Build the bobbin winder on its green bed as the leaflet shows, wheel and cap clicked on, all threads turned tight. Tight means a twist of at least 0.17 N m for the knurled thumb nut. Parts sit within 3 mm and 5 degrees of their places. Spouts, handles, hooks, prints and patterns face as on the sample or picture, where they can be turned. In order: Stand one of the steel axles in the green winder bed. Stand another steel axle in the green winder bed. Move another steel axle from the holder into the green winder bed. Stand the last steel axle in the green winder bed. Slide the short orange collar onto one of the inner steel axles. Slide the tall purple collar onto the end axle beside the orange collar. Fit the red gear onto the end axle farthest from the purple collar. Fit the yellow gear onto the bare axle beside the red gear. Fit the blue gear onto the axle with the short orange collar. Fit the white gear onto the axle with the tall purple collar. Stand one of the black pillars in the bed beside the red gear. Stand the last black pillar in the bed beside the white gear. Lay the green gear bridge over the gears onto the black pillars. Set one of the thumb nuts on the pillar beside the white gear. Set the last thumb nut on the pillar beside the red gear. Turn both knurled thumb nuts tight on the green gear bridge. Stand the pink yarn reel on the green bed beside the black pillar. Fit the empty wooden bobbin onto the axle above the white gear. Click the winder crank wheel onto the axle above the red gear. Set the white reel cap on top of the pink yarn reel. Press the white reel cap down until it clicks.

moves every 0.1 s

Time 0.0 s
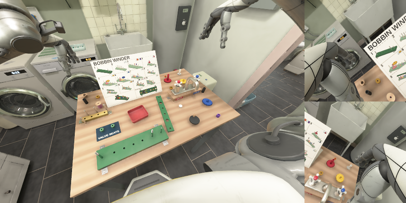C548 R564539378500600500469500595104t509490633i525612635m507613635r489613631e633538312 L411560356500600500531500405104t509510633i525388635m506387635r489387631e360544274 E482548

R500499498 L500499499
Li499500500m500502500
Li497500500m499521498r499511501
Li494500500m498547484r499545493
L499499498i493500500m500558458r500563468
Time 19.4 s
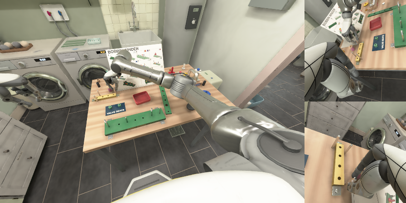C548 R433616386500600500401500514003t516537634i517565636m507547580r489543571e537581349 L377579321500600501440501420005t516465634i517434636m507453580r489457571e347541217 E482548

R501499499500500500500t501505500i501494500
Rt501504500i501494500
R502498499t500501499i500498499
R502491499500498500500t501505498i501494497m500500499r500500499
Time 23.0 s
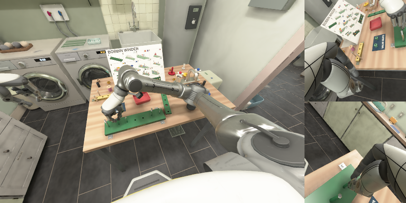C547 R454612321496600498424495436000t517540634i517559635m507549568r489546560e556593346 L377579321500600501440501420005t516465634i517434636m507453580r489457571e347542217 E482548

Rt500510497
Rt501509498
Rt500509498
R501502499499500500500t500509497
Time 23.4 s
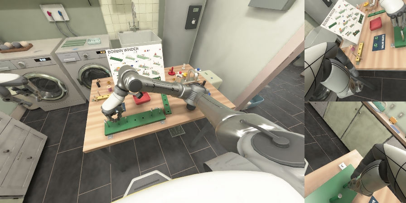C547 R454612321496600498424495436000t517541634i517560635m507549568r489546560e556593346 L377579321500600501440501420005t516465634i517434636m507453580r489457571e347542217 E482548

R502505500499500501500t501509497
R502506500t500509497
R502505499t500509497
R501503499t500509497
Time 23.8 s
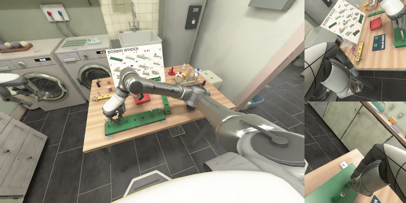C547 R455615321495600497424494436000t517541634i517560635m507549568r489546560e557594345 L377579321500600501440501420005t516465634i517434636m507453580r489457571e347542217 E482548

Rt500509497
Rt500509497
Rt500509497
Rt500507498i501493498 L502499500t500501500i500499500
Rt500502499i500498499 L505502504
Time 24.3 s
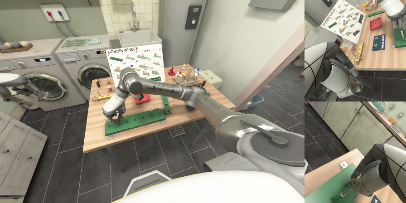C547 R455615322495600497424494436000t517541634i517560636m507549568r489546560e557595345 L377579322500600501440501420006t516465634i517434636m507453580r489457571e347542217 E482548

Rt500499500i500501500 L510506511500501500500
L517512522500503500500
R501498500t500499500i500501500 L522517531500503500500
R501491500500502500500t500499500 L527521536500504500500
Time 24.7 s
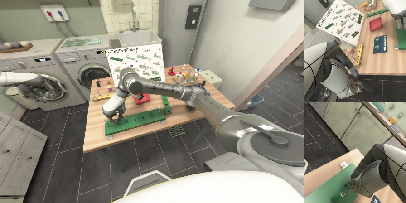C547 R455615322495600497423494436000t517539634i517562636m507549568r489546560e557594345 L384585332500600500437500422006t516466634i517433636m507453580r489457571e346550228 E482548

R501481499500504500500t500497500i500503500 L529522538500504500500
R501466498500507500500 L530523539501504500500
R502455499500510500500i499504500m500500502r500499502 L530523539501504501500
R505447501500512500500t500499500m500498504r500499506 L530523539501504501500
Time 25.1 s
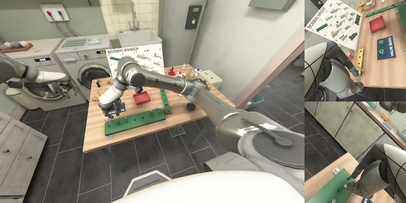C548 R455600321495600498416495445004t516536634i517565636m507549569r489546561e556588348 L396595348500600500432500427006t516466634i517433636m507453580r489457571e350561248 E482548

R511446505500513499500t500499500m500497506r500497507 L529523539501504500500
R522451511500513499500m500500505r500498507 L528524537501504500500
R531460516500512499500m500500504r500499505 L524524533501504500500
R540473521500512499500m500500503r500500504 L518519523
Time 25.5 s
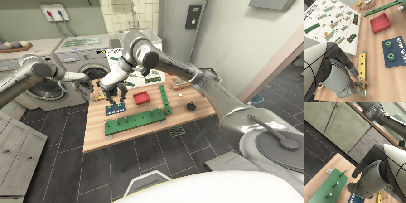C548 R464581327496600499408496462005t516536634i517566636m507547575r489543570e562575352 L406605363501600499428500431006t516466634i517433636m507453580r489457571e358570265 E482548

R546484525500513499500m499500502 L511514513
R549493527500513499500m499500502 L505507504
R550497527500513499500m500500502
R550500528500513499500m500500502
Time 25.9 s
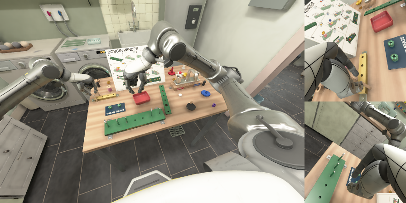C548 R484578339496600500402496480004t516536634i517566636m507546578r489543571e583572348 L408608366501600500428500431006t516466634i517433636m507453580r489457571e360572268 E482548

R549500528500513499500m500500503e548500480 L500499500
R549500528500513499500
R549500528500512498500
R549500528500512498500
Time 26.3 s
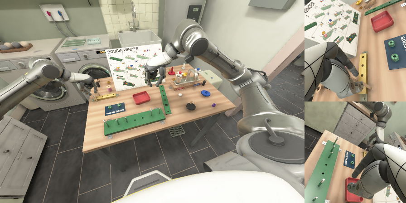C548 R504578351497600500400497498004t516536634i517566636m507546580r489543571e603570339 L407608366501600500428501430006t516466634i517433636m507453580r489457571e360572268 E482548

R549500528500513498500m500501500
R549500527500513498500
R549499527500513499500
R549499527500513499500
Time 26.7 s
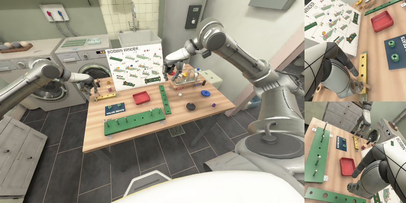C548 R524578363498600500401498517005t516536634i517566636m507547580r489543571e620566328 L407608366501600500428501430006t516466634i517433636m507453580r489457571e360572268 E482548

R548499527500512498500
R546500526500509498500
R543499524501506499500e514497484
R533499519 Le500497501
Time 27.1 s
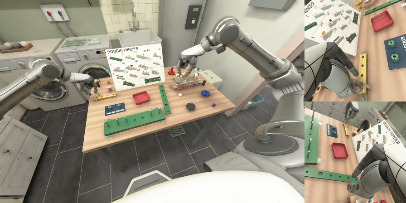C548 R543578374499600500404499529005t516536634i517566636m507547580r489543571e629562318 L407608366501600500428501430006t516466634i517433636m507453580r489457571e360572268 E482548

R522499512500501499500
R511499506
hold
hold
